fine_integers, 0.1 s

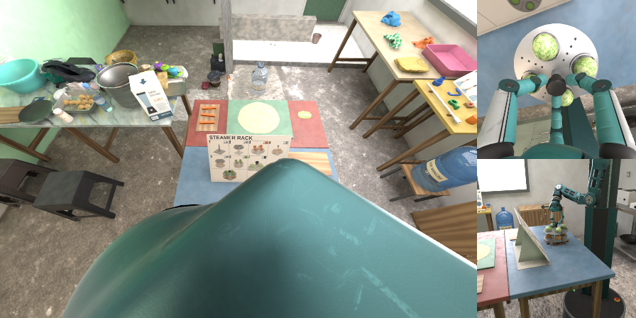R 59 -309 149, 0 -1 -100, -99 16 0, 35, tips 0 -26 152, 22 13 152, -22 13 152. Base. Head -52 62. Camera 69 -51 914, 29 -37 -88, -79 -62 0
5899,-30876,14894,20323,-23894,75,3506,0,-2565,15197,2245,1296,15214,-2245,1296,15245,0,0,0,-9084,10807

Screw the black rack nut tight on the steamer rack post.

5899,-30870,14885,21004,-23423,-55,708,0,-1265,14697,545,296,14414,-445,296,14345,18,1,0,-9061,10811
